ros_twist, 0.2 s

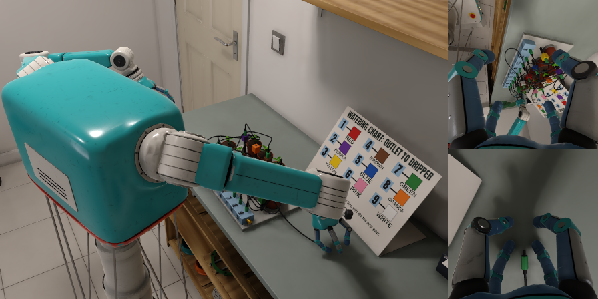R 437 -474 43, 1 -56 -83, -71 58 -40, 40, tips 0 -27 123, 26 0 123, 0 27 123, -26 0 123. L 395 254 238, 22 -49 -84, 74 65 -18, 99, tips 0 56 123, 56 0 123, 0 -56 123, -56 0 124. Base. Camera -406 -787 1003, 60 54 -59, 67 -74 0

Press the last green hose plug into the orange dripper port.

right_twist: {linear: {x: 0.000, y: 0.013, z: 0.003}, angular: {x: -0.54, y: -0.01, z: 0.00}}
right_gripper: {position: 0.040}
right_thumb: {thumb_x: 0.000, thumb_y: 0.000, thumb_z: 0.000}
right_index: {index_x: 0.000, index_y: 0.000, index_z: 0.000}
right_middle: {middle_x: 0.000, middle_y: 0.000, middle_z: 0.000}
right_ring: {ring_x: 0.000, ring_y: 0.000, ring_z: 0.000}
left_twist: {linear: {x: 0.000, y: 0.000, z: 0.000}, angular: {x: 0.00, y: 0.00, z: 0.00}}
left_gripper: {position: 0.100}
left_thumb: {thumb_x: 0.000, thumb_y: 0.000, thumb_z: 0.000}
left_index: {index_x: 0.000, index_y: 0.000, index_z: 0.000}
left_middle: {middle_x: 0.000, middle_y: 0.000, middle_z: 0.000}
left_ring: {ring_x: 0.000, ring_y: 0.000, ring_z: 0.000}
cmd_vel: {linear: {x: 0.000, y: 0.000}, angular: {z: 0.00}}
